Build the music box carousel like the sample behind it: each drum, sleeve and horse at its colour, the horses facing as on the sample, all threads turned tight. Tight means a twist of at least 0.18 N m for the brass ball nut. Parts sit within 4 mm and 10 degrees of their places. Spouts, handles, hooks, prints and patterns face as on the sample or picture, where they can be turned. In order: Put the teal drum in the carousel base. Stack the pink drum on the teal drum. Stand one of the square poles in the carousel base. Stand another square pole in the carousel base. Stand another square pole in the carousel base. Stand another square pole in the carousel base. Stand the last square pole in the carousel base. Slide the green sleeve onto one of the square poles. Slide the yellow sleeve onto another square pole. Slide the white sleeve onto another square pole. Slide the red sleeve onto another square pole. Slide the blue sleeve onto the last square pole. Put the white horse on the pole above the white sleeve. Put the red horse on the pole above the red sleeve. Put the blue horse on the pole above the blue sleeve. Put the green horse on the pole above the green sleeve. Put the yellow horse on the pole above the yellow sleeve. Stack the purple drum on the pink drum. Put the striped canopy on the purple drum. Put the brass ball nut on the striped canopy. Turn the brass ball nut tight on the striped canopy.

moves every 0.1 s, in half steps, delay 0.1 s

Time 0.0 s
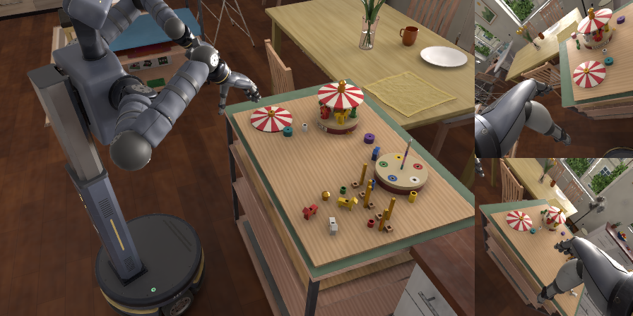C542 R489670502500600500578500563096t515488623i521606624m504606625r487607622l472604602e430646422 L459689592500600500423500437096t515512623i521394624m504394625r487393622l472396602e396635644

hold
R500496500 L500496500
R500484500e500484500 L500484500e500484500
R500468500e500468500 L500468500e500468500
R498456500e500458500 L498456500e500458500
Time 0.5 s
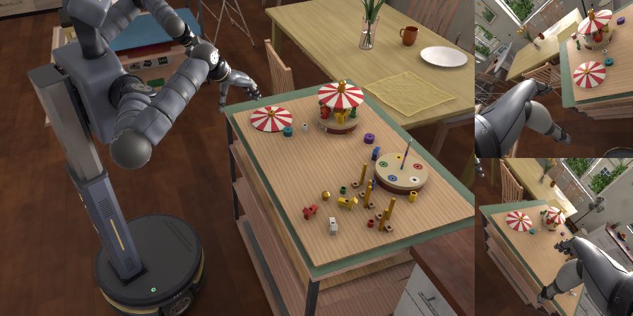C542 R490667502500600500578500563096t515488623i521606624m504606625r487607622l472604602e430644422 L459686592500600500423500437096t515512623i521394624m504394625r487393622l472396602e396634644

R498448500e504456500 L498448500e498454500
R498450500e502456500 L500450500e498454500
R500458500e500458500 L500458500e500458500
R500460500e500458500 L500460500e500460500
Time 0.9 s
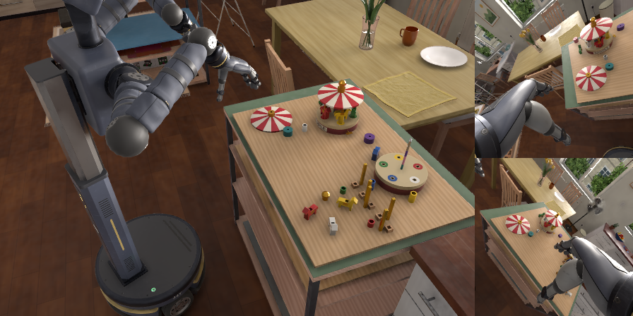C542 R489656502500600500578500563096t515488623i521606624m504606625r487607622l472604602e430633422 L459675591500600500423500437096t515512623i521394624m504394625r487393622l472396602e396622644

R500458502e500458500 L500458500e500458500
R500460502e500458500 L500460500e500460500
R500462500e500460500 L498462500e500460500
R500462500e498460500 L498464502e500462500
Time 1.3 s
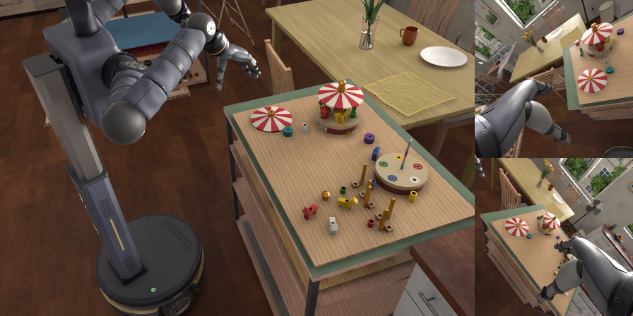C542 R489647502500600500578500563096t515488623i521606624m504606625r487607622l472604602e430624422 L459666591500600500423500437096t515512623i521394624m504394625r487393622l472396602e396613644

R500468500e496462500 L500470502e502466502
R500484500e496474498 L500484500e502476500
hold
hold
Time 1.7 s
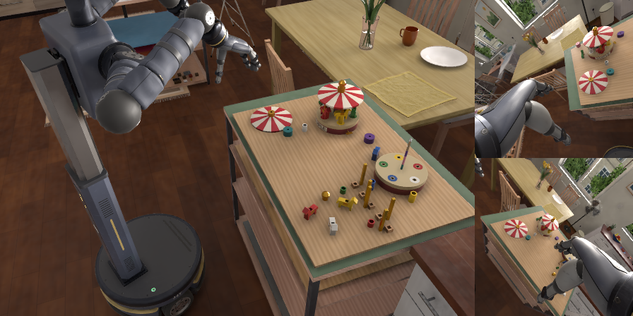C542 R489643502500600500578500563096t515488623i521606624m504606625r487607622l472604602e430618422 L459662592500600500423500437096t515512623i521394624m504394625r487393622l472396602e396607644

R500498500
hold
hold
B500500498
B500500491
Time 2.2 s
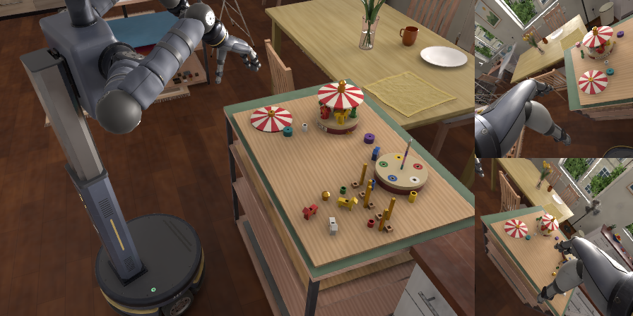C542 R489643502500600500578500563096t515488623i521606624m504606625r487607622l472604602e430618422 L459662591500600500423500437096t515512623i521394624m504394625r487393622l472396602e396608644

L500498500 B500500482
B500500472
R498500496 B500500464
B500500456
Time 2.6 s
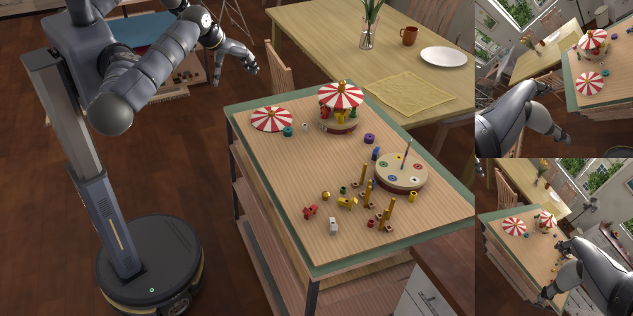C542 R488643496500600500581500559096t515488623i521606624m504606625r487607622l472604602e424618419 L462662587500600500420500441096t515512623i521394624m504394625r487393622l472396602e401607642

L500500498 B500500449
L500500498 B500500443
R500498498 B500500437
B500500431
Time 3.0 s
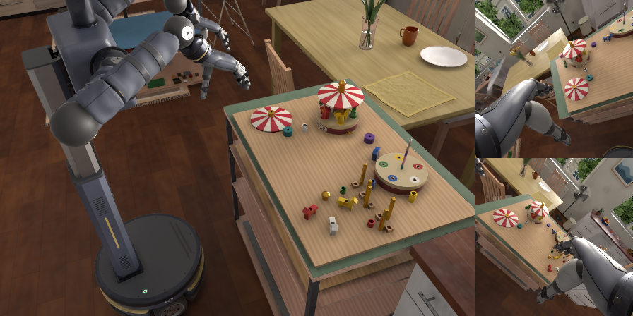C542 R479643475500600500590500544096t515488623i521606624m504606625r487607622l472604602e400618409 L470662569500600500410500456096t515512623i521394624m504394625r487393622l472396602e423607633

B500500427
L500498498 B500500424
B500500421
R498500501 B500500419
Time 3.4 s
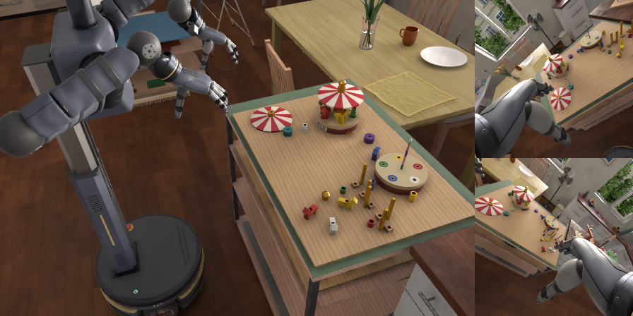C542 R466643453500600500597500526096t515488623i521606624m504606625r487607622l472604602e378618405 L475662548500600500403500474096t515512623i521394624m504394625r487393622l472396602e439607621

L498500501 B500500419
B500500419
B500500421
B500500423
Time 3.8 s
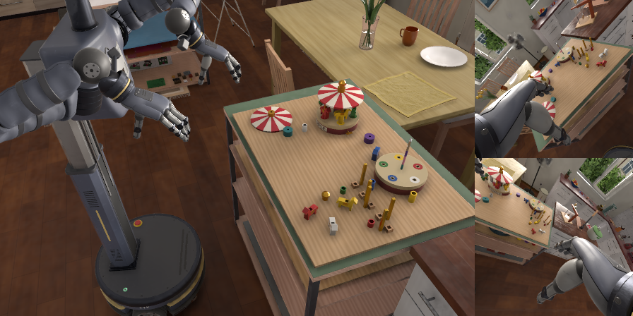C542 R440643429500600500600500498096t515488623i521606624m504606625r487607622l472604602e338618408 L475662517500600500400500502096t515512623i521394624m504394625r487393622l472396602e462607595

B500500427
B500500431
B500500436
B500500442
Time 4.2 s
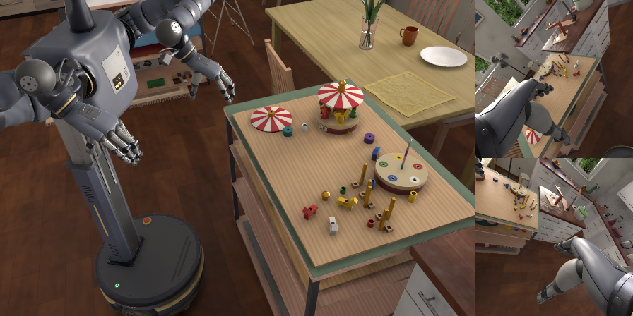C542 R418643417500600500598500479096t515488623i521606624m504606625r487607622l472604602e318618414 L470662496500600500402500521096t515512623i521394624m504394625r487393622l472396602e471607578

B500500449
B500500457
R503500502 B500500464
L502500504 B500500473
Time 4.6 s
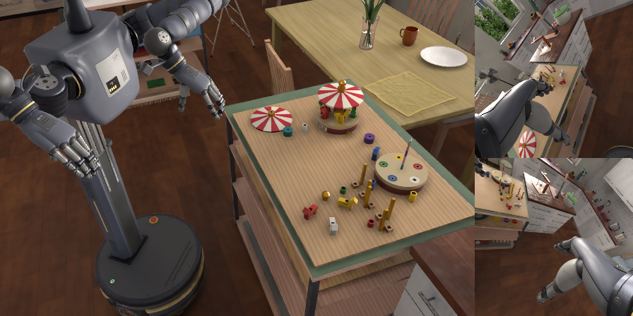C542 R399643410500600500593500463096t515488623i521606624m504606625r487607622l472604602e300618423 L463662480500600500407500536096t515512623i521394624m504394625r487393622l472396602e477607561

B500500481
B500500490
R503498502 B502500496
B510500497
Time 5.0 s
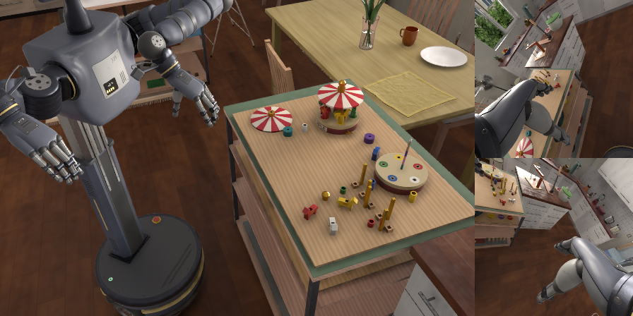C542 R391643408500600500591500458096t515488623i521606624m504606625r487607622l472604602e293618427 L459662474500600500409500542096t515512623i521394624m504394625r487393622l472396602e479607554

B521500492
B531500486
B540499482
B549499479
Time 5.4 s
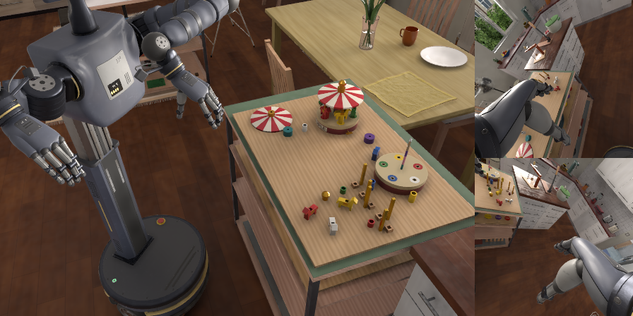C542 R397642404500600500589500455096t515488623i521606624m504606625r487607622l472604602e301618424 L466661468500600500411500545096t515512623i521394624m504394625r487393622l472396602e491608544

R502502497 B556499477
B561499474
B565498472
B566498471
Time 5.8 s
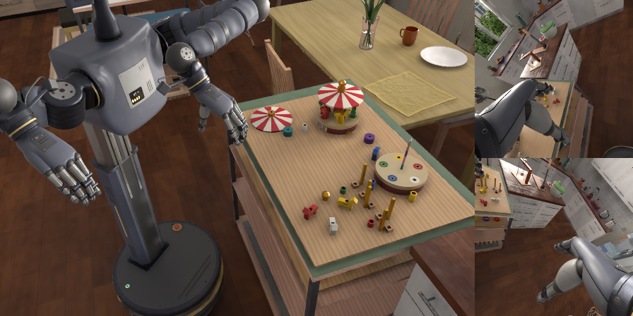C542 R409642390500600500586500448096t515488623i521606624m504606625r487607622l472604602e316618418 L484662448500600500414500551096t515512623i521394624m504394625r487393622l472396602e515608522

B566498472
B564498474
B560499475
B555499477
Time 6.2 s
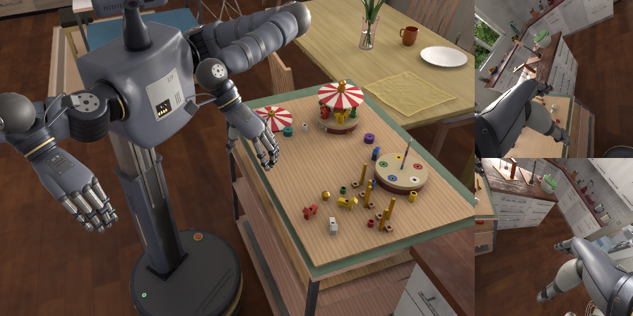C542 R421643375500600500581500442096t515488623i521606624m504606625r487607622l472604602e328618412 L500662427500600500419500558096t515512623i521394624m504394625r487393622l472396602e533608503

B548499479
B539499483
B529499488
B520500492
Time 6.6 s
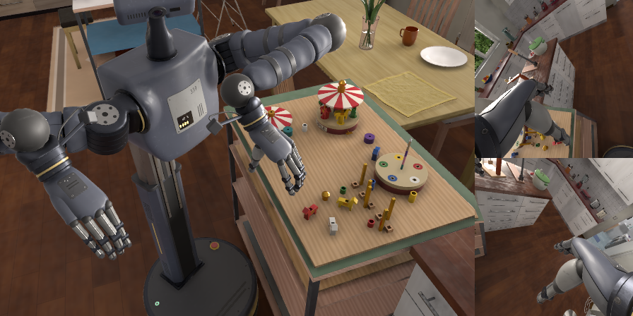C542 R431643360500600500577500436096t515488623i521606624m504606625r487607622l472604602e341618404 L513662408500600500423499563096t515512623i521394624m504394625r487393622l472396602e552608479

B509500497
hold
hold
hold
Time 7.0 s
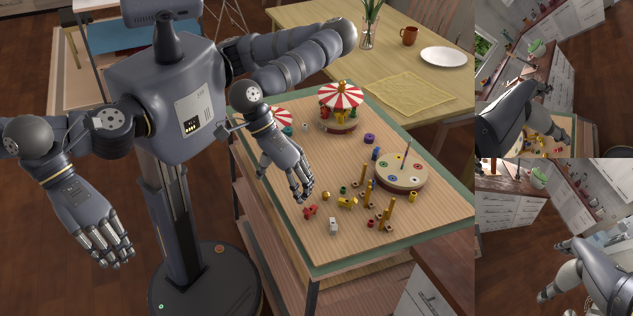C542 R432643359500600500577500436096t515488623i521606624m504606625r487607622l472604602e342618403 L515662405500600500423500564096t515512623i521394624m504394625r487393622l472396602e554608477

hold
hold
hold
hold
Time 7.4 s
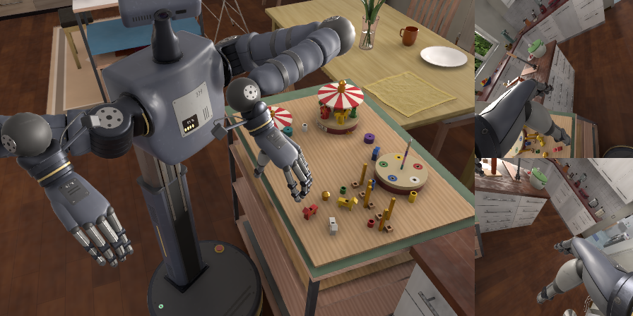C542 R432643359500600500577500436096t515488623i521606624m504606625r487607622l472604602e342618403 L515662405500600500423500564096t515512623i521394624m504394625r487393622l472396602e554608477

hold
R499498502 L499498502
R500500500 L500500500
E510501
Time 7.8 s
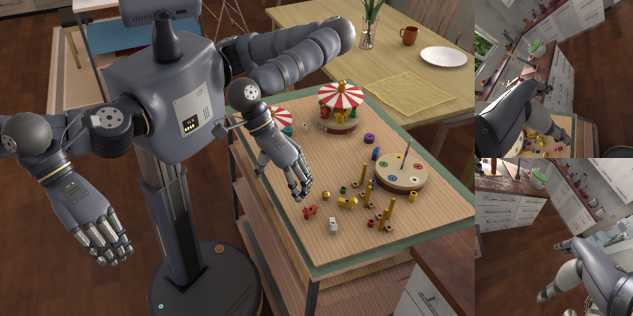C542 R432642359500600500577500436096t515488623i521606624m504606625r487607622l472604602e342618403 L514662406500600500423500564096t515512623i521394624m504394625r487393622l472396602e554608477

E532504
E562507
E593510
E621513
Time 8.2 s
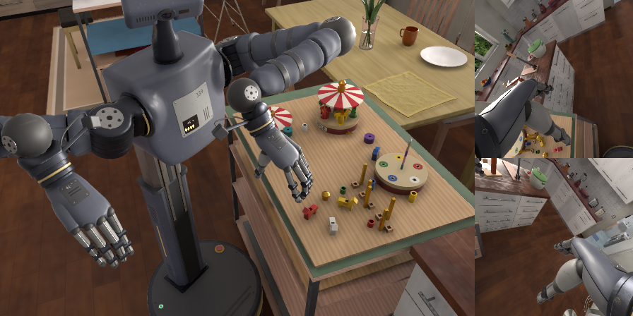C542 R432643359500600500577500436096t515488623i521606624m504606625r487607622l472604602e342618403 L515662405500600500423500564096t515512623i521394624m504394625r487393622l472396602e554608477

E642516
E655518
E658518
E653517
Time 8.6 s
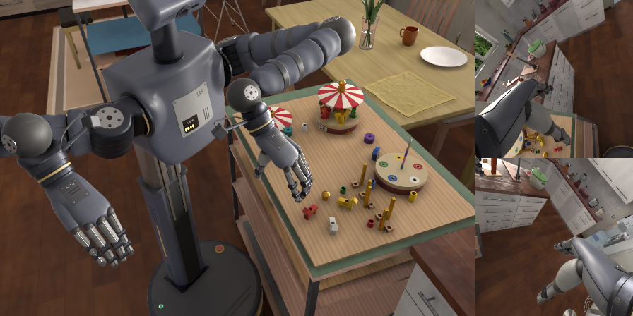C542 R432643359500600500577500436096t515488623i521606624m504606625r487607622l472604602e342618403 L515662405500600500423500564096t515512623i521394624m504394625r487393622l472396602e554608477

E640516
E619513
E591510
E557506
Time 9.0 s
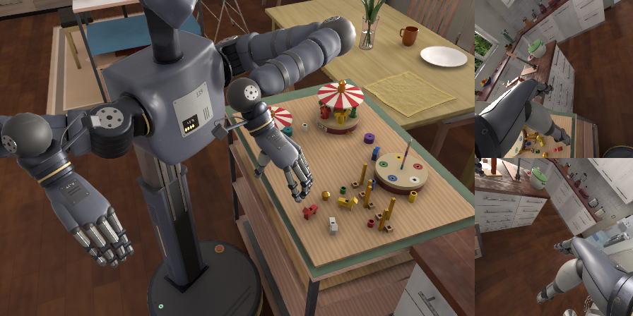C542 R432643359500600500577500436096t515488623i521606624m504606625r487607622l472604602e342618403 L515662405500600500423500564096t515512623i521394624m504394625r487393622l472396602e554608477

hold
hold
hold
hold
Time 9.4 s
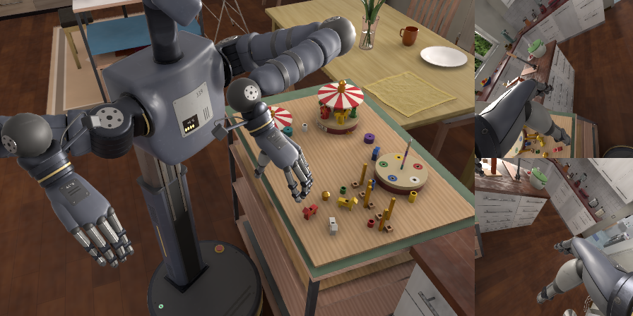C542 R432643359500600500577500436096t515488623i521606624m504606625r487607622l472604602e342618403 L515662405500600500423500564096t515512623i521394624m504394625r487393622l472396602e554608477

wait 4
Li501500500r500513502l500503502
Li502500500m501500500r501546492l502524507
Li502500500m502500500r502560468l506556494
Lr502547450l507559464
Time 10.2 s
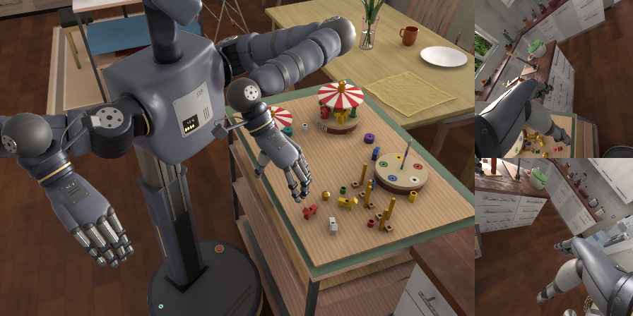C542 R432643359500600500577500436096t515488623i521606624m504606625r487607622l472604602e342618403 L515662405500600500423500564096t515512623i522395624m504394625r488415622l472404606e554608477

Lr502518458l504535454
Lr501503478l501506469
Ll500499487
Lr500500497l500499496
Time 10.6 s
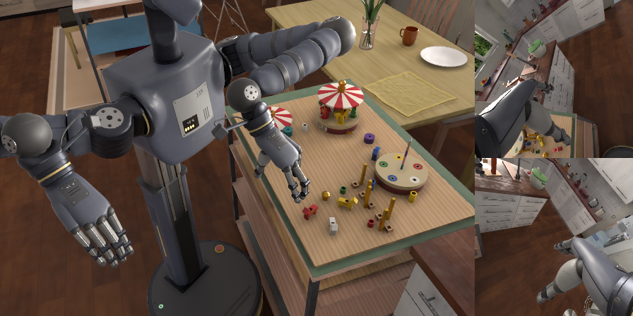C542 R432643359500600500577500436096t515488623i521606624m504606625r487607622l472604602e342618403 L515662405500600500423500564096t515512623i523394624m506394625r490460570l478462565e554608477

Lr500500498
L496500501500502502500l500500499
L492502500499504504500
L486504499500506506500l501500499e507518498
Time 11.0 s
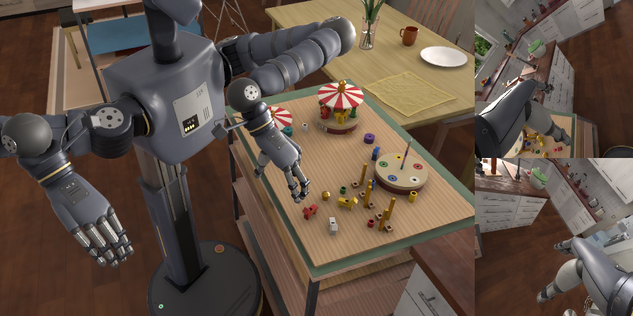C542 R432643359500600500577500436096t515488623i521606624m504606625r487607622l472604602e342618403 L514662405499600500424499565096t515512623i523394624m506394625r490460566l478461560e554608477

L482504500500508510500e509528496
L478504499499508512500e511532497
L473504500499510514500e511534497
L469502499498514516500e512544495
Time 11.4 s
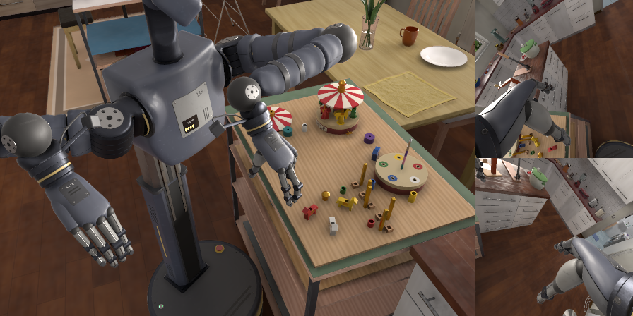C542 R432643359500600500577500436096t515488623i521606624m504606625r487607622l472604602e342618403 L509663405491600500428494569096t515512623i523394624m506394625r490460566l479461560e556615476

L467500500497514520500e513550497
L467500500497514522500e515554500
L469496501494516523500e514562501
L469492501494516525500e514568503
